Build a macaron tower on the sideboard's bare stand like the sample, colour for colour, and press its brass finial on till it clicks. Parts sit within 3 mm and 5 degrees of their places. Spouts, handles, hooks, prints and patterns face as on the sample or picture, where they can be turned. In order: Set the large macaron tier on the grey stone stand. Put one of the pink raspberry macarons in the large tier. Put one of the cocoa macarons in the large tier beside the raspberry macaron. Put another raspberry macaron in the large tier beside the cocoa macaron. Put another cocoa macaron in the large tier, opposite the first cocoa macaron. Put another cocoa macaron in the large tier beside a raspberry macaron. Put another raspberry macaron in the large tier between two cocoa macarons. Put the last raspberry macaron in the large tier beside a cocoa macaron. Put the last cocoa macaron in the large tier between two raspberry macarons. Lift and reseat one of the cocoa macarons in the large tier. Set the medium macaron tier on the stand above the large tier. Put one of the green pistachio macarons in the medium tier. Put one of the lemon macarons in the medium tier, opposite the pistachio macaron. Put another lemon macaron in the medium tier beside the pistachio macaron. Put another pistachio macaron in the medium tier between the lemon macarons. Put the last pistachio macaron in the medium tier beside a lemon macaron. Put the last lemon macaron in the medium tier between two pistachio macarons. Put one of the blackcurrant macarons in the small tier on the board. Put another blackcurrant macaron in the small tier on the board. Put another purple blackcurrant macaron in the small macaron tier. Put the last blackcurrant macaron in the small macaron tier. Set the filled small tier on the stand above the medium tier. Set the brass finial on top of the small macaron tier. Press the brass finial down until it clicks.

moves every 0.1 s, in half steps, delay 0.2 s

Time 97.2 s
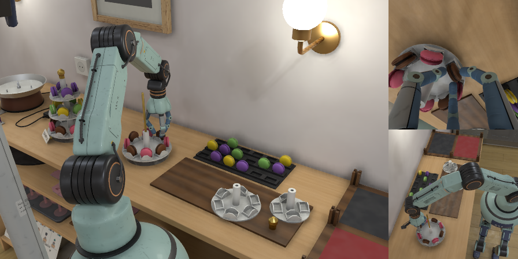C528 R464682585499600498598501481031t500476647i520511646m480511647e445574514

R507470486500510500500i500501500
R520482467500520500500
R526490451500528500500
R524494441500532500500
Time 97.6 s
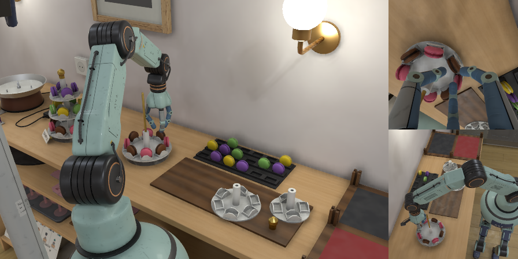C528 R465676583499600499597501475031t500476647i520512646m480511647e444571511

R519496439502534499500
R519498439502534499500
R507500442499534498500
R490504449499534498500
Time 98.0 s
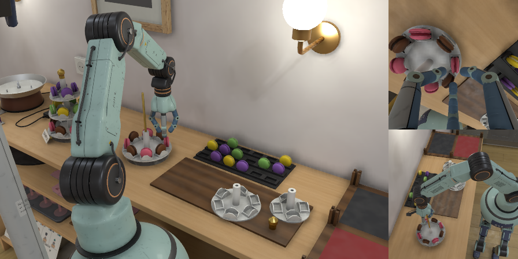C528 R470674570499600500588501452031t500476647i520512646m480511647e445564503

R478506462499530498500
R480504474498522501500
R487502486498514501500
R496500495500506500500
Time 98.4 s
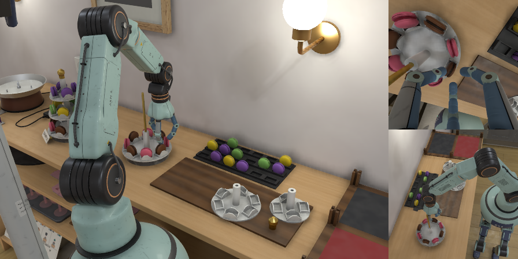C528 R468675560500600500574500433031t500476647i520512646m480511647e443558497

R497500499
hold
hold
hold
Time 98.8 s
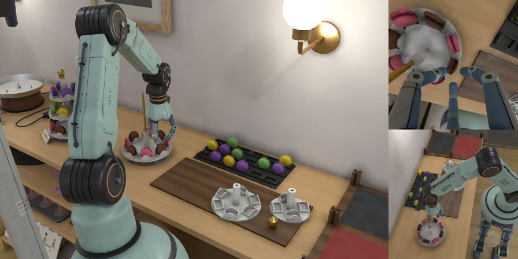C528 R467675559500600500571500430031t500476647i520512646m480511647e442557496

R501506502500498500500t500497500i503501500m497502500
R501516502
R501526502500498500500
R500532500500498500500
R500528500500498500500
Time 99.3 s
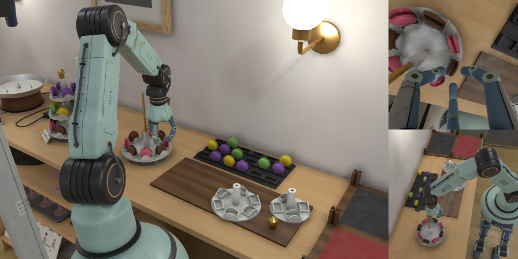C528 R467677559500600500572500430036t500474647i522513646m478513647e442558497

R500518500
R500508500
hold
R500500500
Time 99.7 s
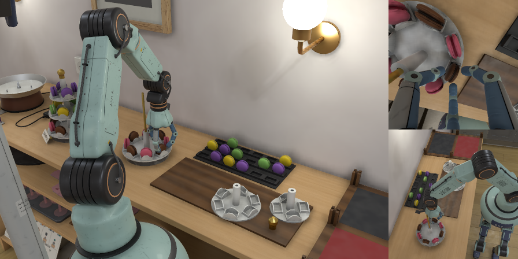C528 R467683559500600500573500431037t500473647i523513646m477513647e443560500

hold
Rt500505500i496498500m504498500
hold
Rt500505500i496498500m504498500
Rt500505500i496498500m504497500
Rt500505500i496498500m504497500
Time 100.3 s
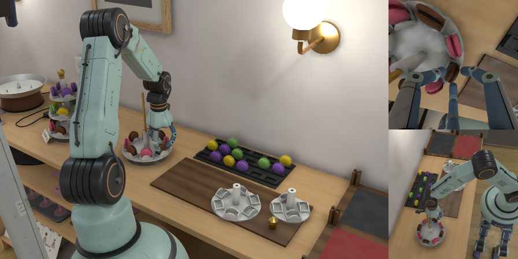C528 R467683559500600500573500431032t500477647i521512647m479512647e443561500

Rt500505500i496498500m504497500
Rt500500499i496497500m500500499
Rt500504498i496498498m504497498
R500500500i496497498m505497498
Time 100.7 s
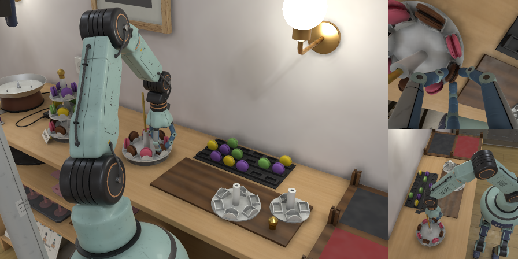C528 R467683559500600500573500431024t500481647i517510647m482510647e443561500

R500488500i497498498m505497498
R500476500
R500470500499498498500
R498470501497494497500
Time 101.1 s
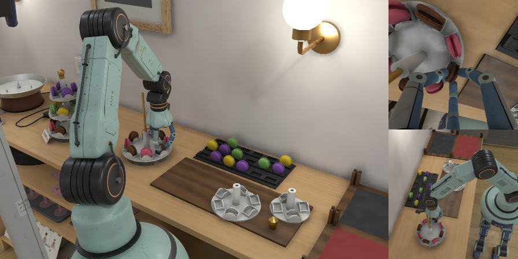C528 R467681559500600500572500431023t500481647i516510647m483510647e443559498

R498468501497492497500
R500472500497492497500
R500484500
hold
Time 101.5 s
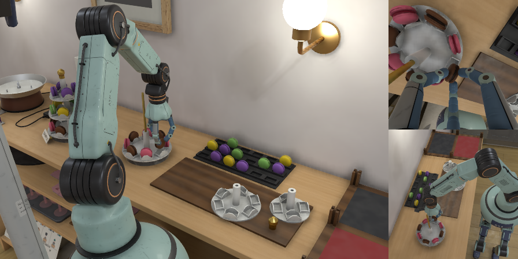C528 R467675559501600499575498434023t500481647i517510647m483510647e442558496

hold
hold
R500510500
R500522500500502500500
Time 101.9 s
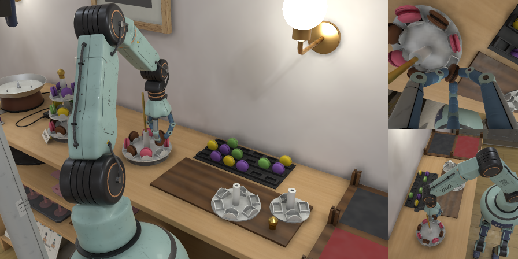C528 R467673559502600498576497435023t500481647i517510647m483510647e441557495

R498532501
R498538501
R500534500
R502524499
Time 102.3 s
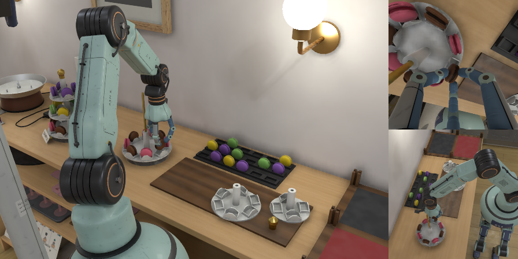C528 R466679559502600498576497435023t500481647i517510647m483510647e442560499

R500512500
R499504498
Ri497497498m503496498
R500500500
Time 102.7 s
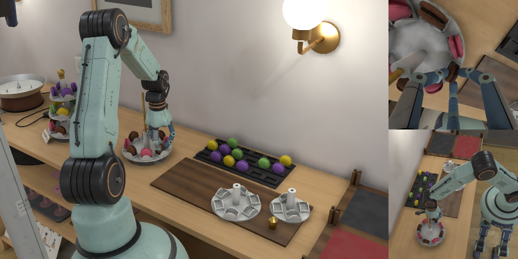C528 R466683559502600498576497435023t500481647i517510647m483510647e443561500

Rt500503499i498498499m502497499
Rt500501500i499499500m501500500
Rt500499500i501501500m499501500
Rt500497500i503502500m498502500
Rt500496500i503502500m497502500
hold
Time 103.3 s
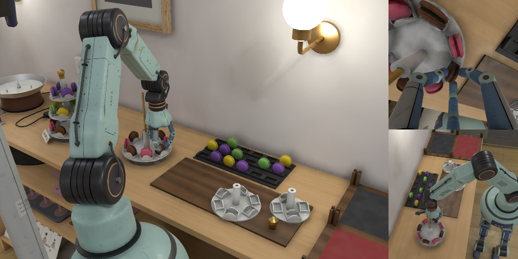C528 R466683559502600498576497435024t500480647i517510647m482510647e442561500

hold
Ri501500500
R500496500
R500486500
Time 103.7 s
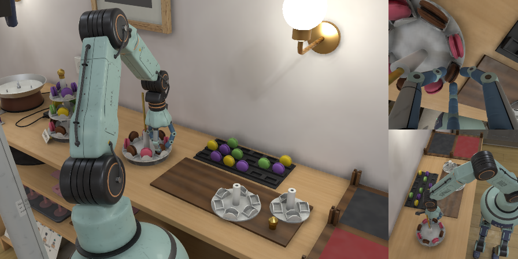C528 R466683559502600498576497435031t500476647i520512647m479512647e443561500

R500476500
R503468497500502500500
R509470491499504503500
R528480474499504507500
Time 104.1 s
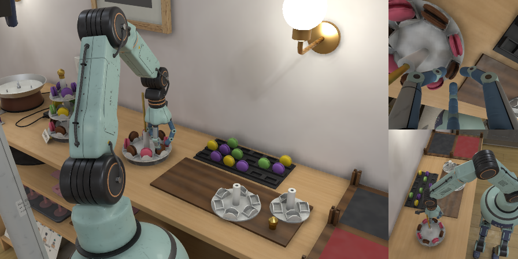C528 R466679559502600498576497435031t500476647i520512647m479512647e442560499

R548490456498506510500
R565494440496510511500
R574492431497510512500
R581490426496510515500
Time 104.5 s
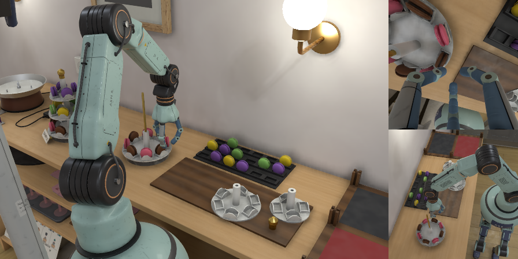C528 R474675552497600497573500431032t500476647i520512647m479512647e445557495

R582490424496512515500
R582492424496512515500
R580494424498510514500
R582494424498512514500
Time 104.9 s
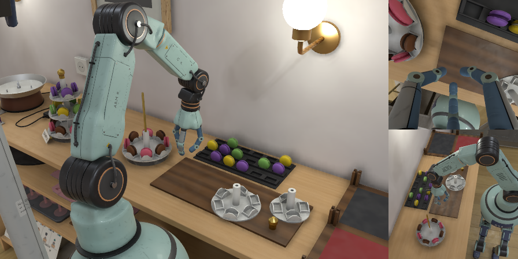C528 R491673536485599495566507425032t500476647i520512647m479512647e455555489

R581494422498512514500
R579492423498512516500
R577494423498512516500
R578496421497512517500
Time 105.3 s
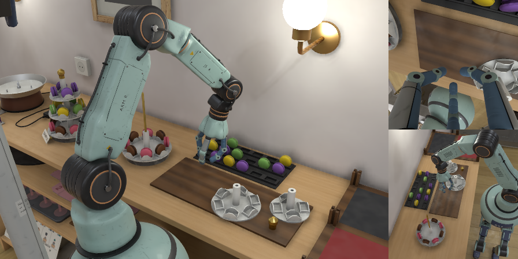C528 R508671520473596497558513420032t500476647i520512647m479512647e468556484

R576498420498512516500
R568504423500512515500
R556508429499510513500
R535510447498506510500
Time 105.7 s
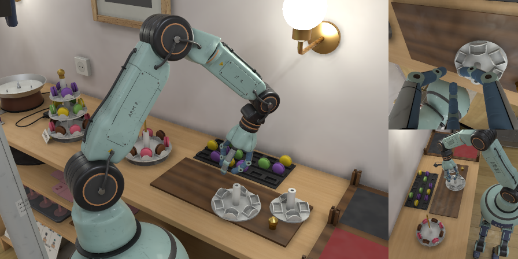C528 R525670503460592500548520415032t500476647i520512647m479512647e483560478

R516512468498504505500
R505508487
R500502496500500500500
hold
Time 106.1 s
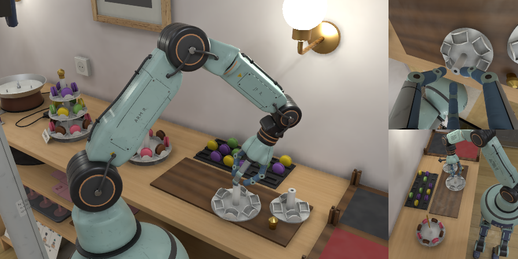C528 R531672493454589501542523412032t500476647i520512647m479512647e493564473

hold
R500508500t500496500i503502500m497501500
R500518500
R501528502
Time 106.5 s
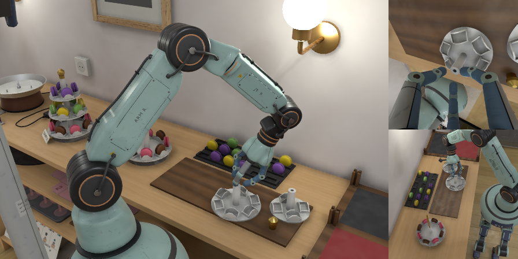C528 R531673492455589501543523412033t500476647i521512647m479512647e493564473

R501536502i502501500
R500532500
R500522500
hold
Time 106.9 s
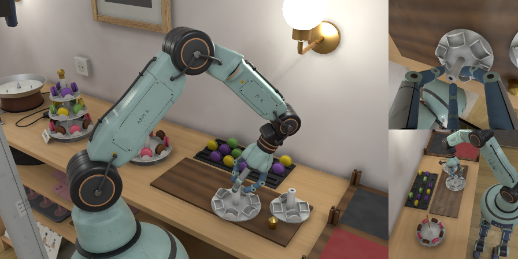C528 R531679493454589501543523412038t500472647i523514647m477513647e496567474

R500502500
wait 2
Rt500506500i495497500m505497500
hold
Rt500506500m505497500
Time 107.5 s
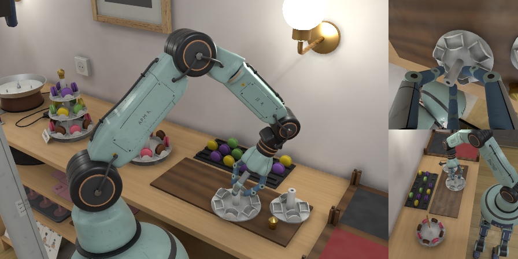C528 R531681493455589501543523412039t500472647i524514647m476513647e497568474

Rt500506500i495497500m505497500
Rt500506500i495497500m505497500
Rt500502500i495497500m505497500
Rt500500499i495497500m501499499
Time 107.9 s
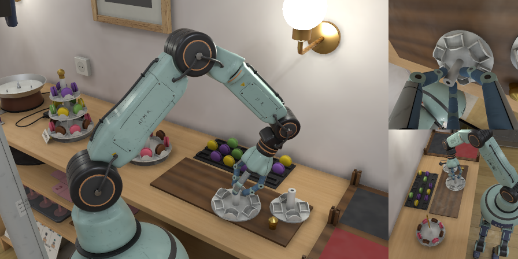C528 R531681493455589501543523412026t500479647i519511647m482510647e497568474

Ri495497500
Ri495497500
Rt500502499i499499499m503498499
Rt500506498i496497497m508496497
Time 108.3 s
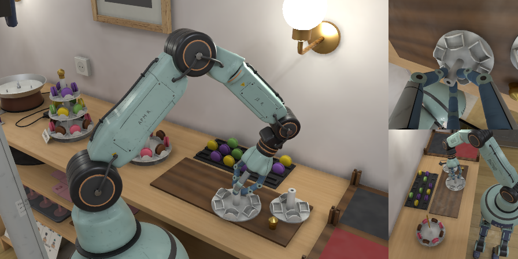C528 R531681493455589501543523412021t500479647i512507647m482510647e497568474

Ri495497497
R500496500t500506498i495497497
R500486500m506496497
R495472504m506495497
R485458516500496500500
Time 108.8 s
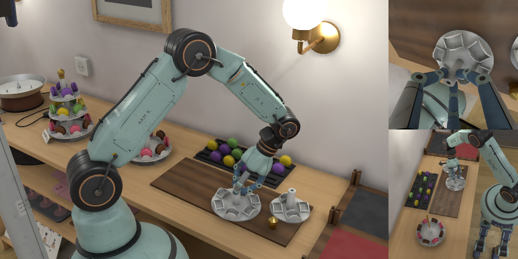C528 R531680493455589501543523412019t500481647i512507647m484510647e496568474

R470448531500492500500i494497497m506494497
R456442548500492500500t500506498i493496497m507494497
R446440560500492500500t500507497i493496496m508493496
R441436564499490498500i493496496
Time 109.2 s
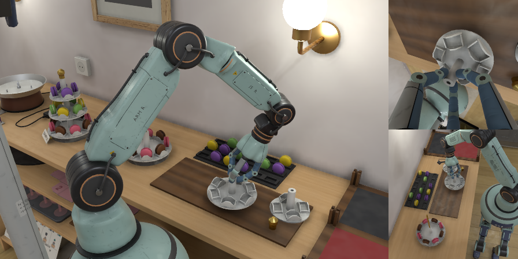C528 R527671497455589500546523414019t500481647i512507647m484510647e491563475

R439436565499490498500
R439438565500492500500
R441438564502492499500
R439438565502490499500
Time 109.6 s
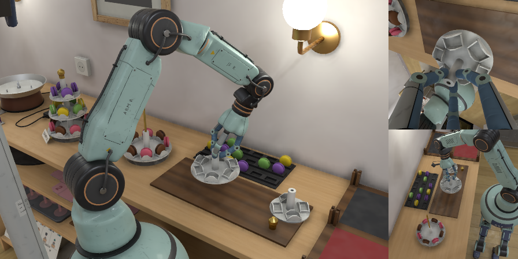C528 R514658511457590496552521417018t500481647i512507646m484510647e477557478

R437438566501490502500
R438440563501492502500
R438438563500492500500
R438438563502492499500
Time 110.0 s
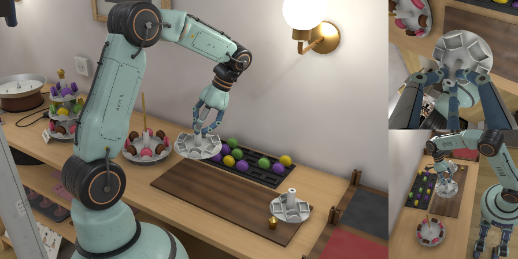C528 R500644525458590493558521422018t500481647i512507646m484510647e465553480

R439438565502492499500
R439440565500492500500
R437440566500492500500
R439442565502492499500
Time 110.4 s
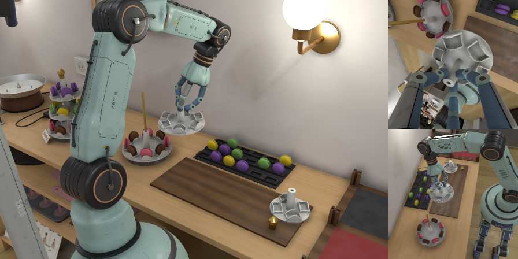C528 R487631539460591491563520425018t500481647i512507646m484510647e457551482

R437444566503490501500
R435450569501490502500
R434464572500492500500
R432480572502492499500
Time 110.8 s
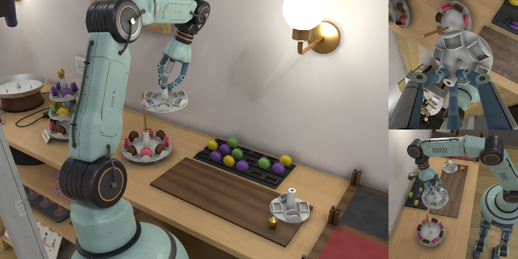C528 R471617555461591488569520431018t500481647i512507646m484510647e452554488

R437496566502492499500m508492495
R447506552501494502500
R461510540501496502500
R477506526
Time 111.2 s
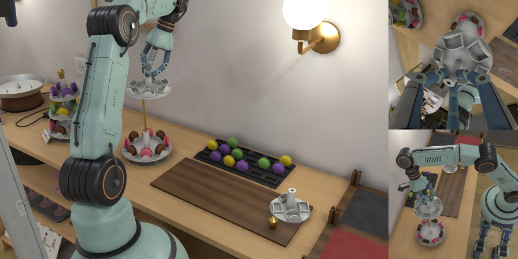C528 R459615568463592486573519435018t500481647i512507646m484509647e449558495

R488502512502498499500
R495500504
Ri494497497
hold
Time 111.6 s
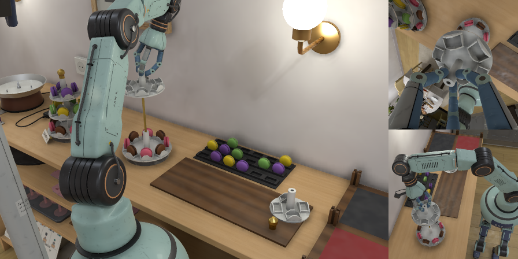C528 R454616573463592485575520437018t500481647i512507646m484509647e448561500

hold
R500502500
R500504500499502503500
R500508500
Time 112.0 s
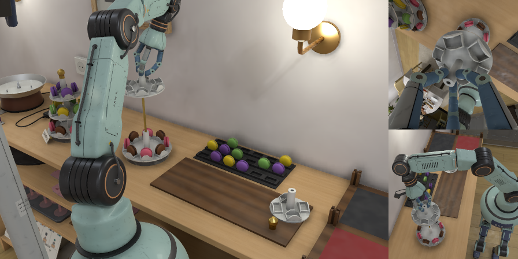C528 R454616573463592485575520437018t500481647i512507646m484509647e448561500

R502510499499500503500
R501510497
R499508498498500501500
R500508500
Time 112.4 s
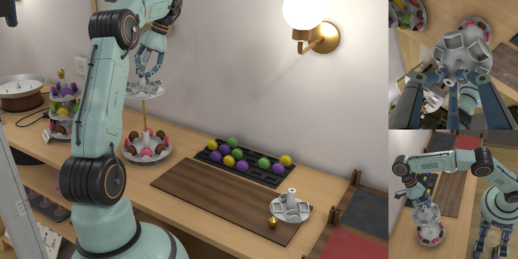C528 R454618573461591485574521436018t500481647i512507646m484509647e449561500

R500510500
R500510500
R500508500
R500504500
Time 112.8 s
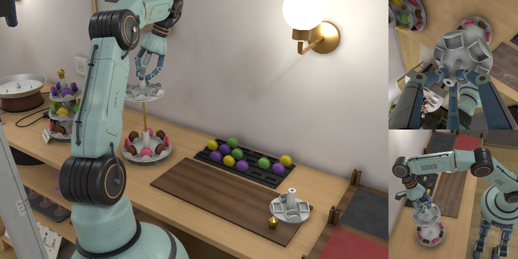C528 R454620573461591484574520436018t500481647i512507646m484509647e449562500

hold
hold
R500510500
R500522500
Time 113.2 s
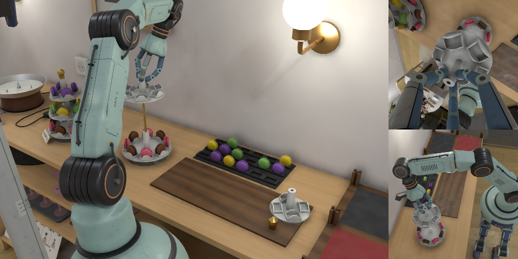C528 R454621573461591484574520436018t500481647i512507646m484509647e449562500

R500540500i495497498
R500556500
R502566499
R502570499502500499500
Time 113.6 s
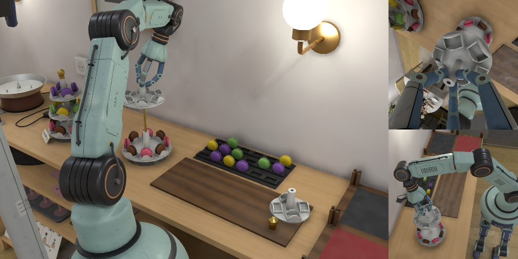C528 R454628573461591484574520436018t500481647i512507646m484509647e449562501

R500574500
R500574500
R500572500
R500566500
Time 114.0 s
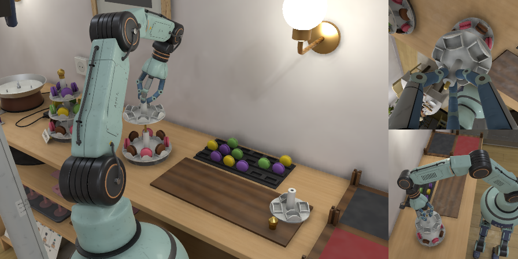C528 R454644572462591485574521436018t500481647i511507646m484509647e449563503

R500552500
R500534500502500499500
R500520500
R500512500
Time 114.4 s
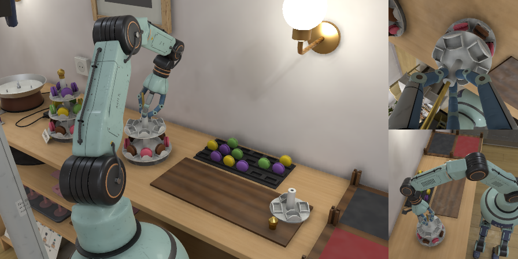C528 R454657572462591485574520436018t500481647i511507646m484509647e449567506

R500506500
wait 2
Rt500504499i498498499m504496498
Rt500501500i499500500m501500500
Rt500498500i502501500m498501500
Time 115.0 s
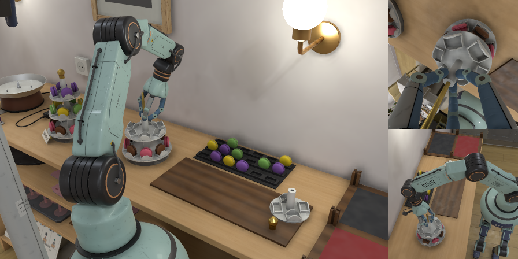C528 R454659572462591485574521436018t500481647i511507646m484509647e449567507

Rt500496500i504502500m496502500
Rt500491499i512507499m492504499
Rt500491499i512506500
Rt500496499i509505500m496503500
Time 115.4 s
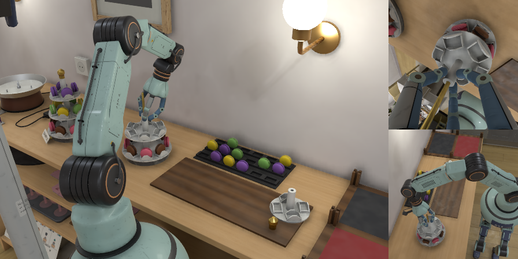C528 R454659572462591485574521436027t500476647i515509646m480511647e449567507

Rm499501500
R500494500t500502500
R500482500
R503472501
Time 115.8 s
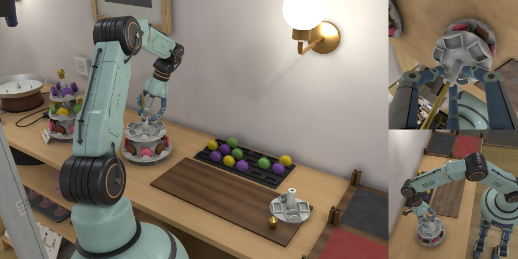C528 R454659572462591485574521436040t500471646i524514646m476514646e449567507

R508468503501498497500
R526476508503494497500
R551490512502492495500
R576506508504490494500
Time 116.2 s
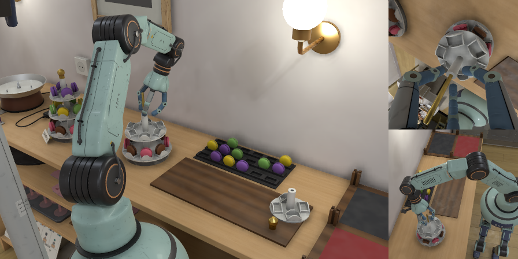C528 R455653573463592486575520437039t500473646i524514646m476514646e449566505

R591516492507486492500
R594520475507486492500
R593524463507486490500
R595526462507486490500
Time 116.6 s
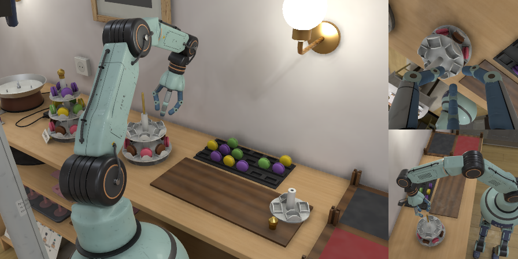C528 R472655573469594487581519445039t500473646i524514646m476514646e455569507

R595526464507486492500
R594528466509486491500
R595528468508486490500
R595528468507486490500
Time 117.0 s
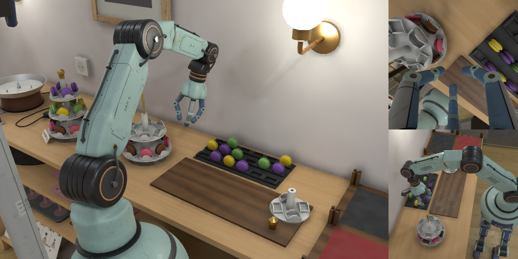C528 R493660565475596489587517454039t500473646i524514646m476514646e463569504

R597528467507486492500
R596530465510486493500
R595530464509484491500
R594530464509484491500
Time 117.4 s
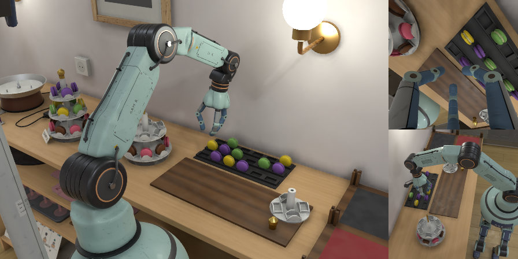C528 R514667558481598493592515465039t500473646i524514646m476514646e472571502

R593530467510486493500
R594530466510486493500
R596532465510486493500
R591530468508486494500
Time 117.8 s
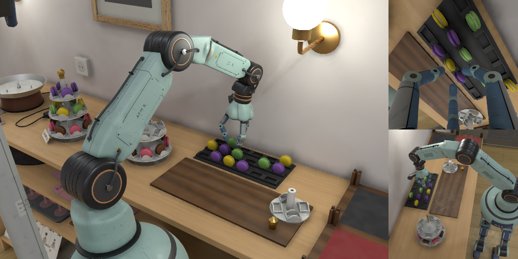C528 R535673551487599499596513477039t500473646i524514646m476514646e483575500

R584528471508488494500
R566522477508490494500
R545516482505494496500
R525508491503496497500
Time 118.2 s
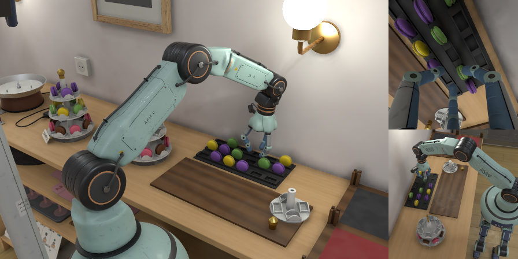C528 R554680544490599504599511487039t500473646i524514646m476514646e494582496

hold
R500500500500500500500
hold
hold
R500506500t500502499i497498499m503498499
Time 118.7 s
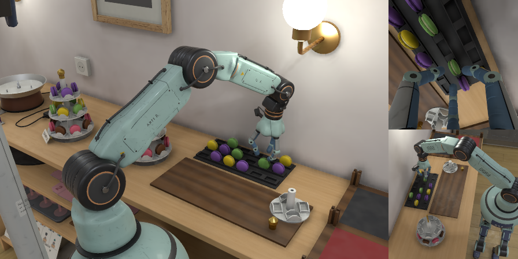C528 R559681543491599506599509490039t500473646i524514646m476514646e498584495

R498514501t500505499i493496498m507496498
R498524501t500501500i498499500m502499500
R500530500t500504499i495497498m505497498
R500528500t500498501i503502501m497502501
